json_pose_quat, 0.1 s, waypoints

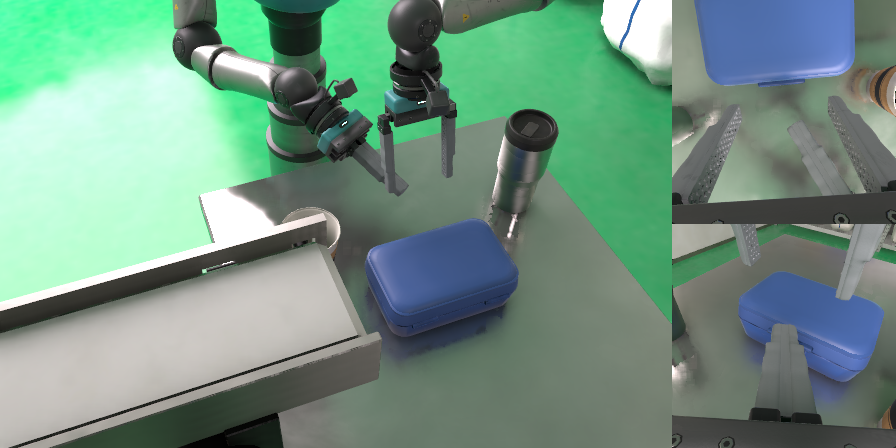R 308 337 118, 27 90 -33, 96 -29 -1, 0. L 322 371 168, 19 19 -96, 71 -71 0, 80. Camera 1006 556 883, -59 -27 -76, -42 91 0
{"right": {"position": [0.308, 0.337, 0.118], "rotation": [0.347, -0.657, -0.485, -0.461], "gripper": 0.000}, "left": {"position": [0.322, 0.371, 0.168], "rotation": [0.051, -0.916, -0.379, -0.124], "gripper": 0.080}}

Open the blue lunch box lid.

{"right": {"position": [0.308, 0.336, 0.104]}, "left": {"position": [0.322, 0.371, 0.155], "rotation": [0.051, -0.914, -0.383, -0.126]}}
